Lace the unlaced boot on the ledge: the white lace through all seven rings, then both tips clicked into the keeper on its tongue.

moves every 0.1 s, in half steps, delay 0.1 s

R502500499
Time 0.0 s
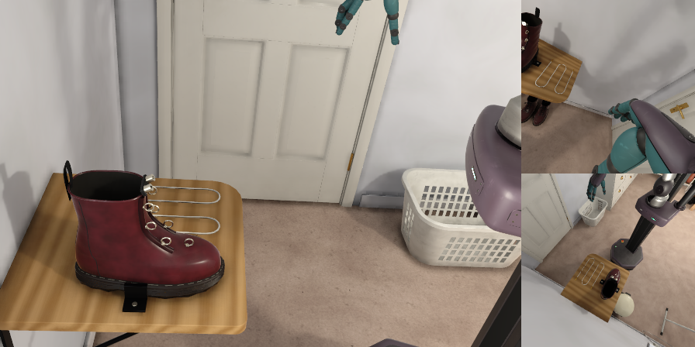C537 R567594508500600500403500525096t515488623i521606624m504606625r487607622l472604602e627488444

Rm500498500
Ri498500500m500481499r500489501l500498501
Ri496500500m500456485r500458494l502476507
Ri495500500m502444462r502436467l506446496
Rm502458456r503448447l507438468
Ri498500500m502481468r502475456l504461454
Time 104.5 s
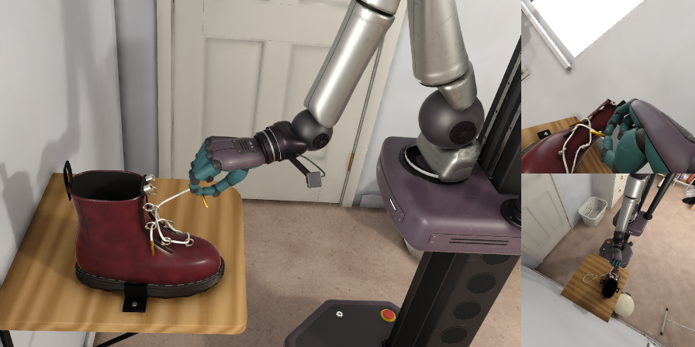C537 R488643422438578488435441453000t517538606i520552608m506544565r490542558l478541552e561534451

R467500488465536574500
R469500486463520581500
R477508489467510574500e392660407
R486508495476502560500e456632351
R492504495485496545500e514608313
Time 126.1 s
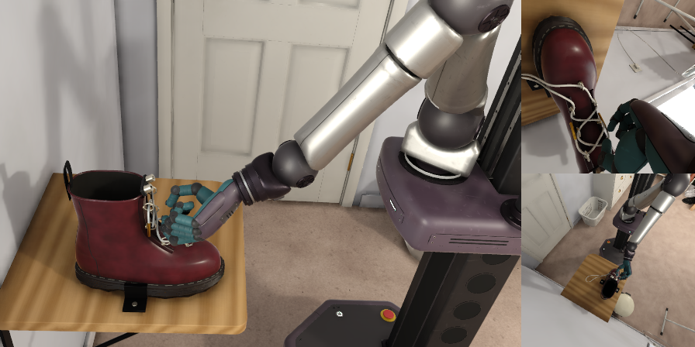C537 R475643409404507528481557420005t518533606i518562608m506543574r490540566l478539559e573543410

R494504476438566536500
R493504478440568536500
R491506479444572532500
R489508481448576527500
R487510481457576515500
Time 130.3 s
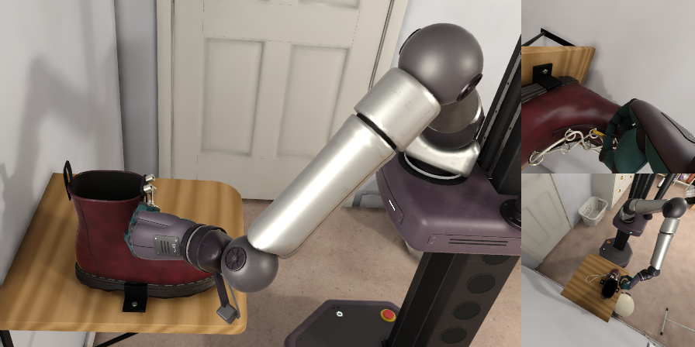C537 R473643404473527592405508470000t518537605i519552607m506544567r490540560l479539554e564561396

R591380456500462494500l500501500e599392570
R595376456504458500500m500500501r500501501e601400578
R595376456507456508500
R597378458511450517500
R597380458514446527500i500497498m500500501
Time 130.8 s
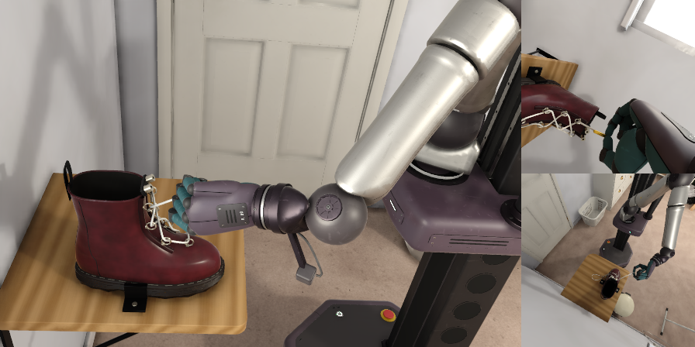C537 R488622395452527584415510448000t517537606i519552608m506544567r490541560l479541554e583540409

R598382460518442537500t501503499
R594386464523438547500i501496498m500500499r499500499
R582402471528436554500r499501498l500500499
R565426484532436558500t500503499
R530472506534436562500m500501499
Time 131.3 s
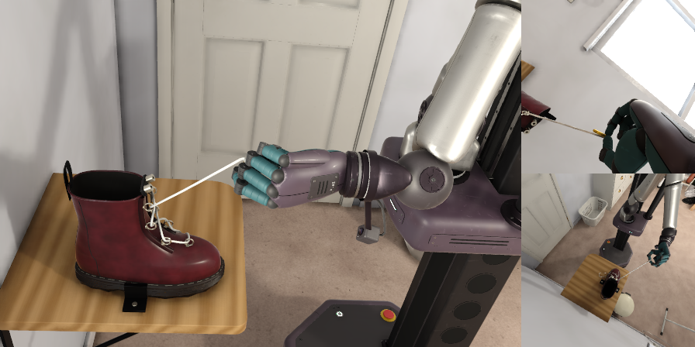C537 R506596386417496556444500417000t518538606i520552608m506544566r490542559l478541554e597529427

R498520530538438562500
R471556548544438561500
R459576555548438557500
R458582557552440555500
R458582557551442551500
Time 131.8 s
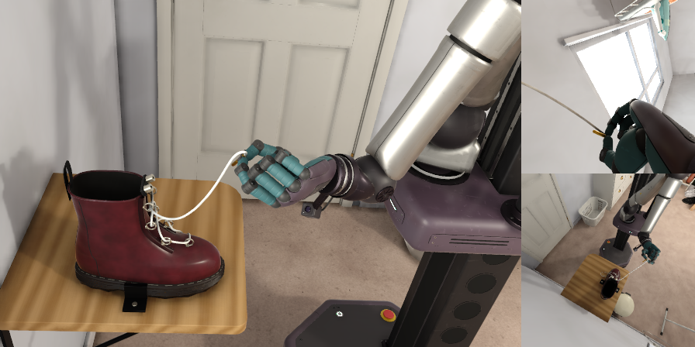C537 R504599390415449511481510402000t517538606i520552608m506545565r490542558l478541553e590535415

R465570548545452541500e329604463
R474550538536464532500e341548548
R482532533526474526500e366506599
R486520527522480525500e398498597
R485516523522480523500e423502583
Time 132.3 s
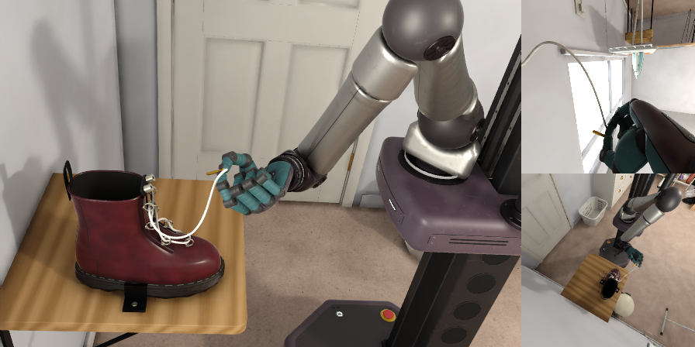C537 R498610397432432473502535406000t517538606i520552608m506545565r490542558l478541553e559552408

R478522526530476528500e432514569
R468536536543470537500e432528559
R461546547555464545500e434532560
R457552553565462550500e442524566
R457550555569462550500e457508573
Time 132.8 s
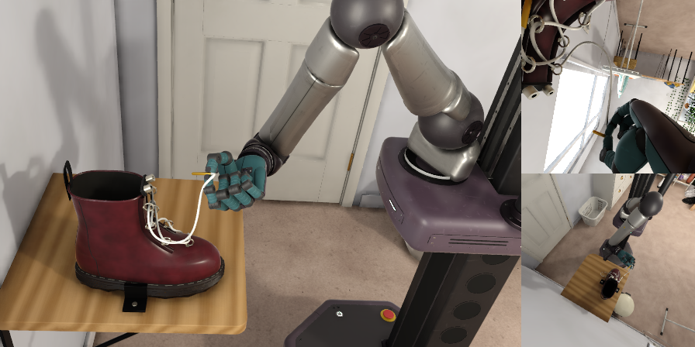C537 R493617402456430444508559420000t517538606i520552608m506545565r490542558l478541553e544556422

R457548551569466548500t501504498e471496576
R459544543561472542500e480490569
R458538531546480531500e483498551
R457532521529488520500
R456530509
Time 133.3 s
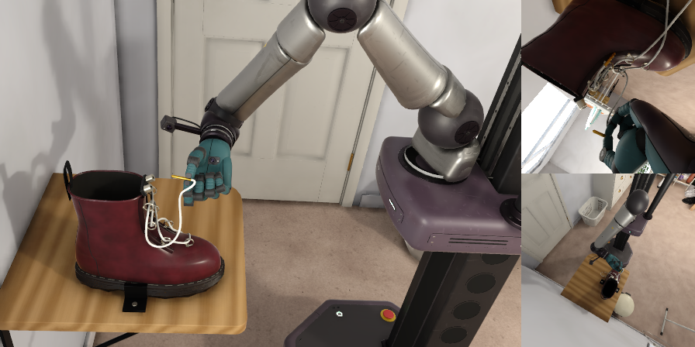C537 R485627409488451414500587451000t517538606i520552608m506545565r490542558l478541553e537556436

R462522502t500503499
Rt500502499i500497498m500499501
R490504501m500499502r500499501l501500501
hold
Rr500499502
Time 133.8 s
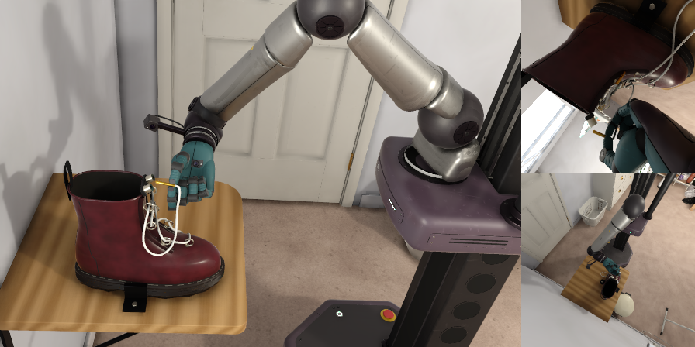C537 R480630409491455411498589455000t517537606i519552608m506544567r490542559l479541554e534560438

hold
hold
hold
hold
hold
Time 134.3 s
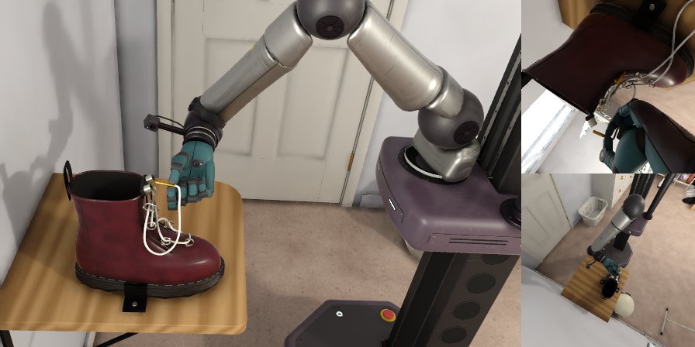C537 R480630409491455411498589455000t517537606i519552608m506544567r490541560l479541554e534560437

hold
hold
hold
hold
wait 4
R502494500502498474500
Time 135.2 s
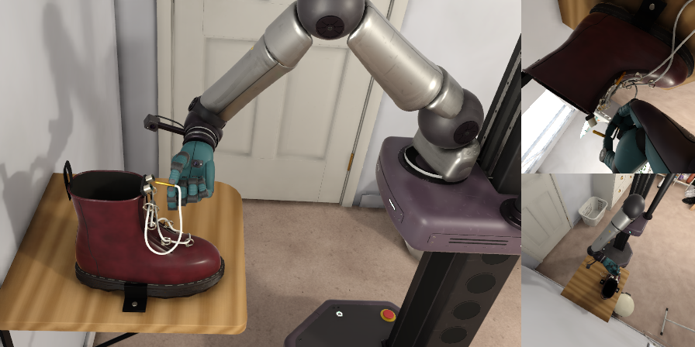C537 R480630409491455411498589455000t517537606i519552608m506544567r490541560l479541554e534560437

R502488498502498446500
R502482498503496424500
R500482498503496416500
R498484498503496422500
R496486498504496432500e503490522
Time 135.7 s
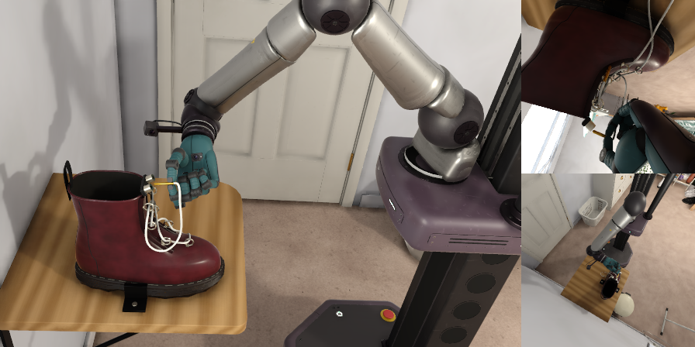C537 R479629409478461411529585456000t517537606i519552608m506544567r490541560l479541554e536557438

R498490498503496454500e502492524
hold
hold
hold
hold
